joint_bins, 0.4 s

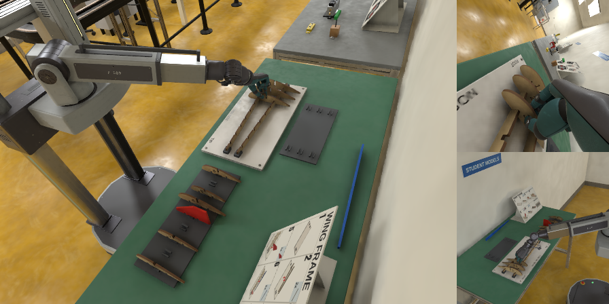R joints -29 77 141 36 -42 -85, 653 413 35, 40 4 -91, 5 100 7, 1, tips 15 38 121, 24 54 121, 6 54 122, -8 28 64, -17 31 56. Torso joints 714. Base. Camera 1014 -538 794, -36 57 -74, 90 41 -12

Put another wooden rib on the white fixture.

128 128 128 128 128 128 11 127 113 133 129 135 130 128 135 131 128 128 129 128 128 128 128 128 128 128
